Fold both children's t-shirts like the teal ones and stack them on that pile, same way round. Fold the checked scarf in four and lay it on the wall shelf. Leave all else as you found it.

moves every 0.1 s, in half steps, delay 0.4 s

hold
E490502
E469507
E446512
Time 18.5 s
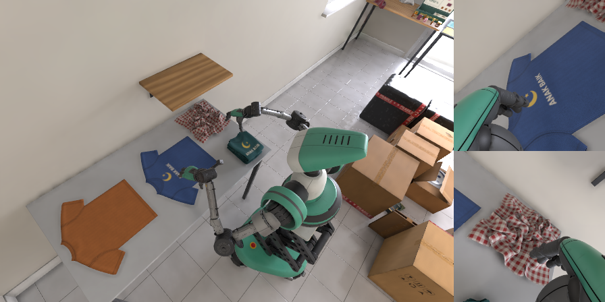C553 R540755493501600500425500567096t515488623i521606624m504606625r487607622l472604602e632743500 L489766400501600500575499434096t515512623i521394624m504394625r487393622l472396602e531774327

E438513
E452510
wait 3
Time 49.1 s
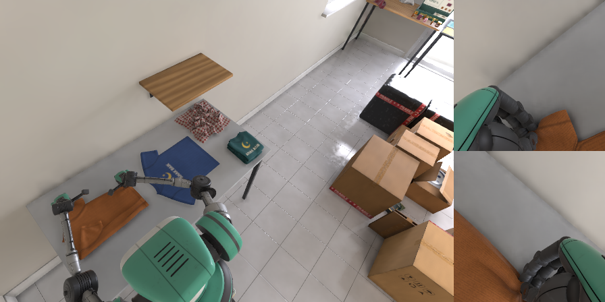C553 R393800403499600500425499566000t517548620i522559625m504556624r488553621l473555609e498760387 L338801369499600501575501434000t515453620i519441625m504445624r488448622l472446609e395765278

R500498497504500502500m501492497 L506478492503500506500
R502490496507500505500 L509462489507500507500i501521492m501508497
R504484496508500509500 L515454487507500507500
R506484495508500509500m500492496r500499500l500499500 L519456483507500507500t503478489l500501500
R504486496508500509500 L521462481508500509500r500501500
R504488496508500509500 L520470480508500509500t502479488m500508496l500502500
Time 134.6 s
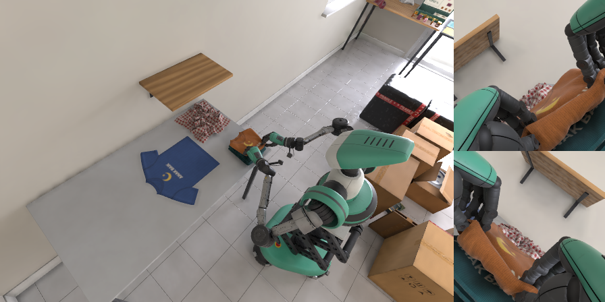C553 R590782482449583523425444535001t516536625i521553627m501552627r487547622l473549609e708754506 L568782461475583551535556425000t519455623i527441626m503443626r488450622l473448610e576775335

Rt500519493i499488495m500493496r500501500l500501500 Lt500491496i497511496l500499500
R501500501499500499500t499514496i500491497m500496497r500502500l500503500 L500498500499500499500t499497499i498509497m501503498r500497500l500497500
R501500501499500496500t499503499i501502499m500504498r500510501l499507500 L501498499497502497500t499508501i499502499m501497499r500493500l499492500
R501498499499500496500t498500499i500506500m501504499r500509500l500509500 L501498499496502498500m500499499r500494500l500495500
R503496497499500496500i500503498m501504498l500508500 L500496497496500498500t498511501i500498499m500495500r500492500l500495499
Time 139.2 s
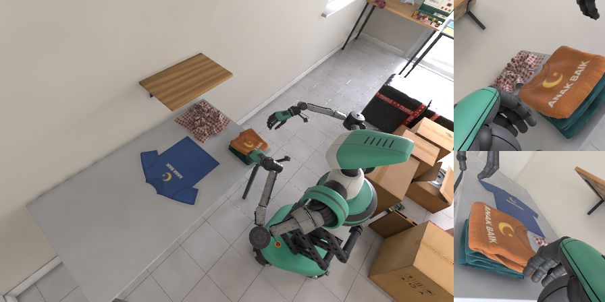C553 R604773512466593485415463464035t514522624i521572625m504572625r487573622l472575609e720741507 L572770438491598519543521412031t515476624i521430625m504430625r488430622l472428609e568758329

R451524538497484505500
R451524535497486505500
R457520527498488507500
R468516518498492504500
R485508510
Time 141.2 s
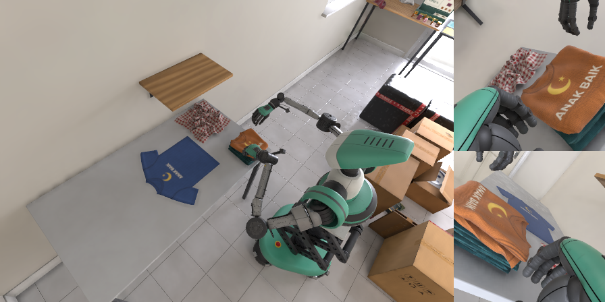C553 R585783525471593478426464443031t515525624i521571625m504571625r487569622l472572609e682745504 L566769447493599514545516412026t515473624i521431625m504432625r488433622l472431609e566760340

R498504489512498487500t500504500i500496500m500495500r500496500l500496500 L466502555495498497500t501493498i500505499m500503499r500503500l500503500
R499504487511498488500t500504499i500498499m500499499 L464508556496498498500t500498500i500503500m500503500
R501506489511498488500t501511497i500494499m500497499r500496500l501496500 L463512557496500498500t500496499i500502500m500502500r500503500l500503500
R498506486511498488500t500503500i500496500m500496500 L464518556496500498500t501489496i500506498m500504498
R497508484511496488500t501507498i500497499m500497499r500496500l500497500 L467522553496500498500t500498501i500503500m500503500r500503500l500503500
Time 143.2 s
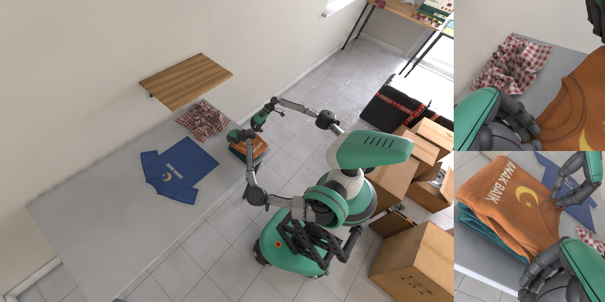C553 R584788517500600500424500435000t515541623i521555624m504557625r487555622l472557609e677739503 L546782480499600500548500412004t515463624i521444625m504443625r488443622l472441609e568757378

L500502500
hold
L500502500
L500502500
L501502499
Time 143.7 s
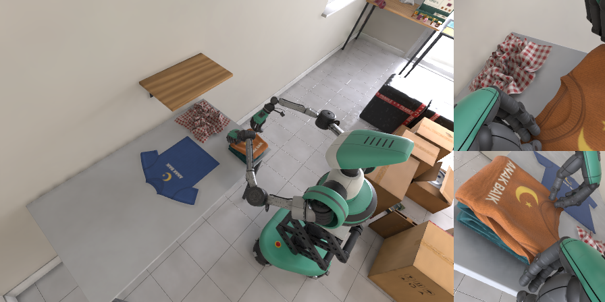C553 R584788517500600500424500435005t515537624i521557625m504557625r487557622l472559609e677739503 L546783480499600500548500412004t515463624i521444625m504443625r488443622l472441609e568758378

L501502499
hold
hold
L500500500
hold
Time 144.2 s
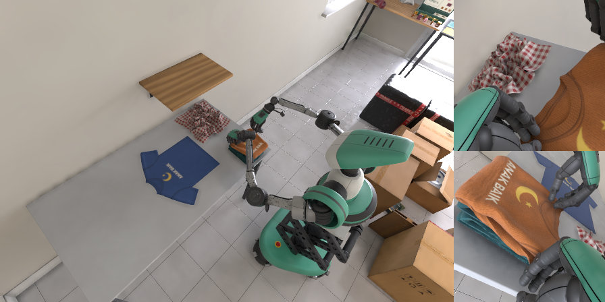C553 R584788517500600500424500435005t515537625i521557625m504557625r487557622l472559609e677739503 L546783480499600500548500412004t515463624i521444625m504443625r488443622l472441609e568758378

Lt501501501
L500502500
L500506500
L501508499
L501508499
hold
L500504500
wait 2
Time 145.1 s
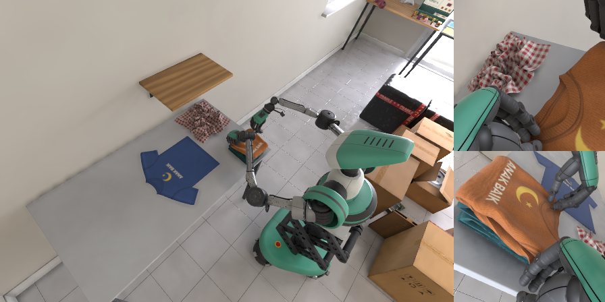C553 R584788517500600500424500435005t515537625i521557625m504557625r487557622l472559609e677739503 L546784480499600500548500412004t515463625i521444625m504443625r488443622l472441609e568759377

L501502499i500499500
hold
Lt501502500
hold
hold
Li499500500
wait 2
R497500497 Li500499501
R495500494
R492502491 Lm500499500
R489502488
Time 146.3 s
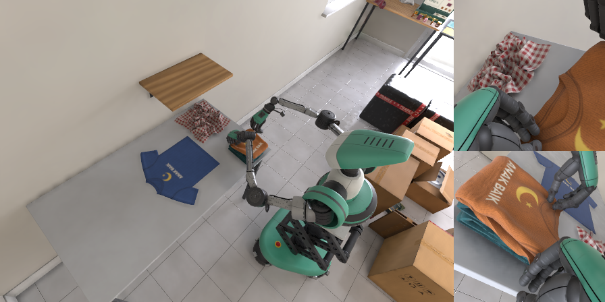C553 R584788517500600500424500435005t515537625i521557625m504557625r487557622l472559609e677739503 L546784480499600500548500412005t515463624i520443625m504443625r488443622l472441609e568759377

R489500488 Li501500500
R489500488
R489500488
R489500488500498497500 Lt501502501i500499500
R489500488
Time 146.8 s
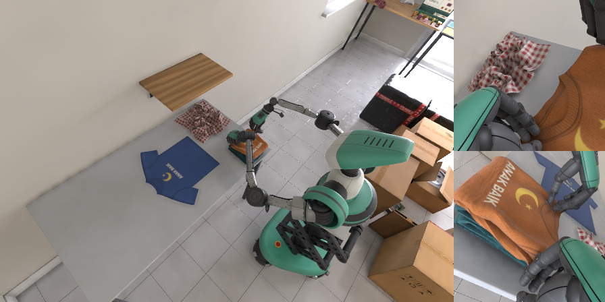C553 R582788515500600500424500435005t515537625i521557625m504557625r487557622l472559609e676739503 L546784480499600500548500412005t515463624i520443626m504443625r488443622l472441609e568759377

R490500485500500500500
R490502485m500501501 Lm501500501
R488502487e495494497 Lt501502501
R489502488m500505502e492494497
R492502491 Lm500499500
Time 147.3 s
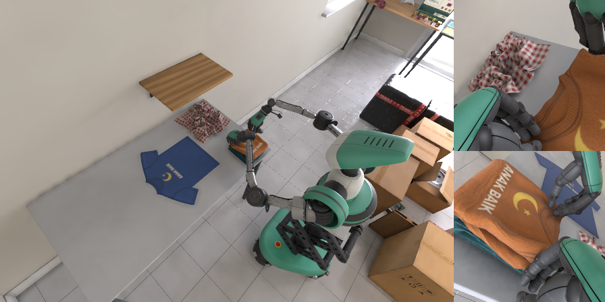C553 R579788512501600500424501434004t515537625i521557625m504555624r487557622l472559609e673739501 L546784480499600500548500412005t515463624i521443626m504443625r488443622l472441609e568759378

Rm499506503 Li500499500
Rm499506503 L500504500t502500500m499499500
Rm499507503
Lt502500499
Rm500507502
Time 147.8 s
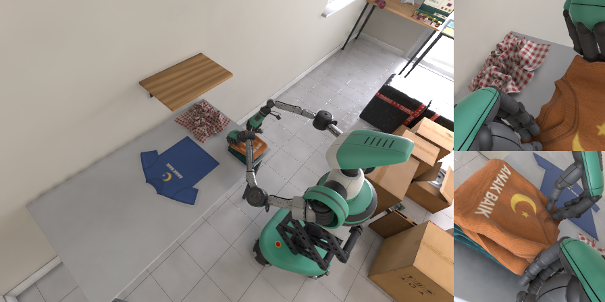C553 R577788509500600500424500435004t515537625i521557625m504554624r487557622l472559609e671739501 L546784480499600500548500412006t514465625i521443625m505444625r488443622l472441609e568759377

R504500504 Lt502499499m500499500
R512500513t500499500m500508502l500501500 Lm500498500r500499500l500499500
R520498522500502500500 L499498501t503499500
R527494527499504501500i500501500m500504500r500502500l500502500 L499494501500500497500t502502500i500497500m500496501r500497500l500497500
R527482524498510504500t500498500i500502500m500500499r500503500l500502500 L500482500500498497500t502502500m500496501
R525470516495518507500m500497499r500502500 L500466497t501503500i500497500m500498500
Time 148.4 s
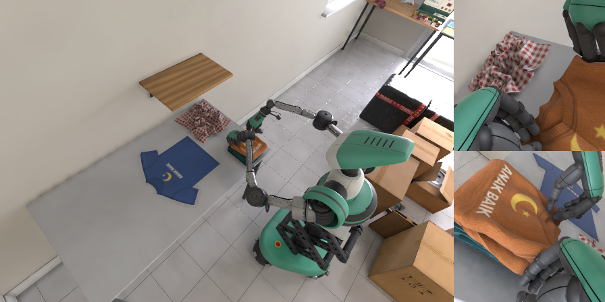C553 R577788509500600500424500435005t515537625i521557625m504557626r487557622l472559609e672739501 L546784480499600500548500412006t514465624i521443625m504443625r488443622l472441609e568759377

R522460507494524508500t500496500i500504500m500499499r500504500l500504500 L499454493501496501500t500504500i500497500m500498500r500497500l500497500
R523458501494524508500t500498500i500502500m500498499r500501500l500502500 L498452489t499502500
R518462500495522507500t500496500i500504500m500503499r500504500l500504500e550484514 L497462484500494500500t498503500i500497500m500497500r500496500l500496500
R516470500497522505500t500499500i500501500m500501500r500501500l500501500 L494472481500488500500r500498500
R514474498497522503500t500496500i500504500m500504500r500504500l500504500 L490478474500486500500t499503500i500497500m500497500r500497500l501497500
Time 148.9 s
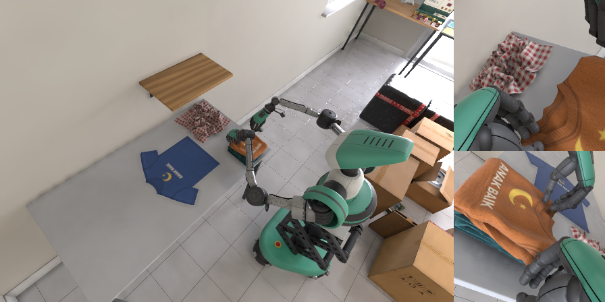C553 R584783515496600498418496443011t515535625i521559625m504562626r487560622l472562609e684738506 L546779480501600500549500413012t517467624i521440625m504439625r488440622l472438609e568756378

R514474498499520501500t500499500i500501500m500501500r500501500l500501500 L491480468500488500500
R514476498500520503500t500495500i500505500m500504500r500505500l500504500 L490484461499488499500t500504500i500496500m500496500r500496500l500497500
R513478497500520503500t500499500i500501500m500501500r500501500l500501500 L486486454499486499500t500502500i500498500m500498500r500498500l500498500
R512480495498520504500t500495500i500505500m500505500r500505500l500505500 L485488450500486500500t500504500i500496500m500496500r500496500l500496500
R510482496498520504500t500499500i500501500m500501500r500501500l500501500 L483492445500486500500t500502500i500498500m500498500r500498500l500498500
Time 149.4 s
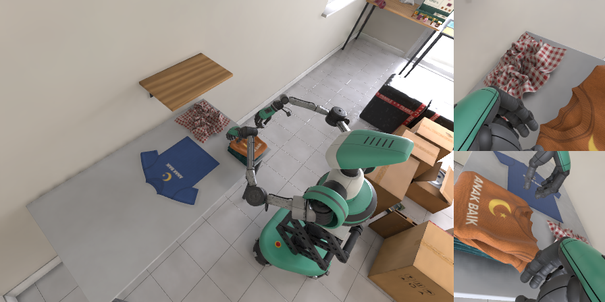C553 R588775515491599496408490462018t515530625i521563625m504564625r487564622l472566609e695734509 L544771475500600500557500418020t515470624i521436625m504436625r488435622l472433609e566754375

R507486496499518501500t500496500i500504500m500504500r500504500l500504500 L484496452500488500500t500503500i500497500m500497500r500497500l500497500
R504492496499512501500 L488496462500492500500e493494468
R503496497500506500500 L493498477
R503500500500502500500
hold
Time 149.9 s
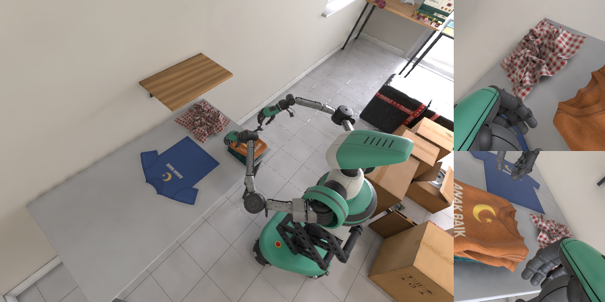C553 R591769514487599497403487479026t515526625i521568625m504568625r487568622l472570609e702733510 L541768463500600500566500425028t515474624i521432625m504432625r487431622l473429609e564755367

R500500500
hold
B502503500
B506508500
B510515500
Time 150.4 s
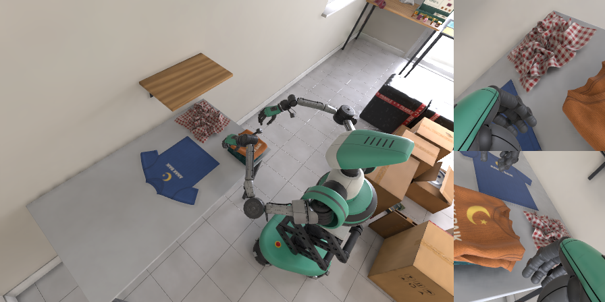C553 R592768514486599498402486485031t515524625i521570625m504570625r487571622l472572609e704732510 L539767457500600501569500428031t515476624i521430625m504430625r487429622l473428609e563754362

B515522500
B519528500
B523533500
B526538500
B530543499
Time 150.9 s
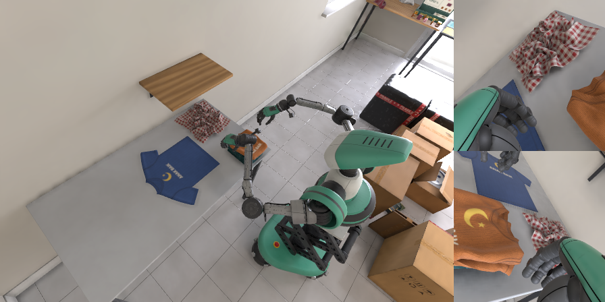C553 R587768513486599498402486485031t515524625i521570625m504570625r487571622l472572609e697732508 L534767456500600500569500427031t515476624i521430625m504430625r487429622l473428609e556754360

B532547499
B534549500
B535551500
B537552500
B537553500
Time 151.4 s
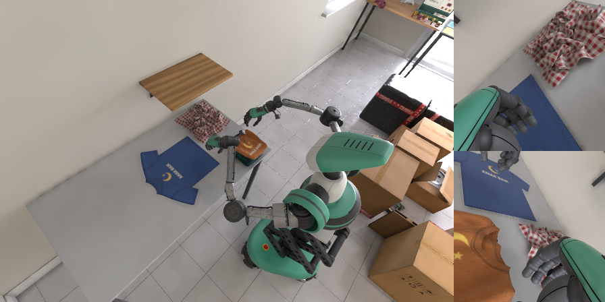C553 R563768507486599498402486485031t515524625i521570625m504570625r487571622l472572609e672732501 L510767451500600500569500427031t515476624i521430625m504430625r487429622l473428609e530754354

B536552500
B535551499
B534549499
B531545500
B528541500
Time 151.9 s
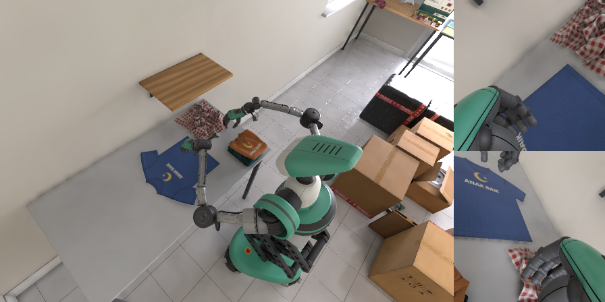C553 R532768499486599498402486485031t515524625i521570625m504570625r487571622l472572609e644732495 L479767443500600500569500427031t515476624i521430625m504430625r487429622l473428609e503754348

B525537500
B522532500
B518526500
B514519500
B509512500
